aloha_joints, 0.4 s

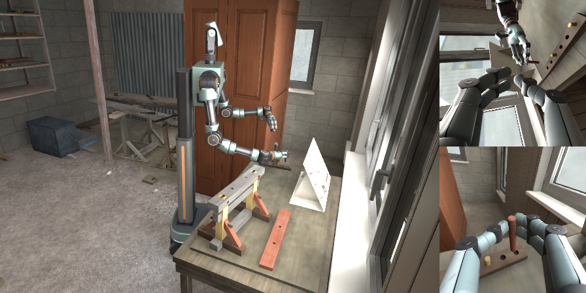R joints 3 7 75 95 -49 -17, 573 -121 138, 66 73 -18, 75 -65 15, 6, tips 0 -13 145, 12 10 147, -12 10 147. L joints 9 9 89 82 -83 -82, 507 68 239, 16 -95 -25, -1 26 -97, 3, tips 0 10 146, 12 -10 147, -12 -10 146. Torso joints 825. Base. Camera 270 -1851 915, -7 91 -40, 100 9 3
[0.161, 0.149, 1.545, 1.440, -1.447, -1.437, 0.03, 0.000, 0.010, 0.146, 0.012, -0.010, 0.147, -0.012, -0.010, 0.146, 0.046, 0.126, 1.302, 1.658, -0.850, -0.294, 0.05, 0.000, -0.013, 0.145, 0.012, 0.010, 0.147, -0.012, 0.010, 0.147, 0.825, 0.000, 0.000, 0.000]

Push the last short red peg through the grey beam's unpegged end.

[0.161, 0.149, 1.544, 1.439, -1.446, -1.437, 0.03, 0.000, 0.011, 0.146, 0.012, -0.009, 0.146, -0.012, -0.009, 0.146, -0.073, 0.225, 1.460, 1.750, -0.960, -0.540, 0.00, 0.000, -0.003, 0.141, 0.012, 0.002, 0.144, -0.012, 0.001, 0.144, 0.825, 0.000, 0.000, 0.000]
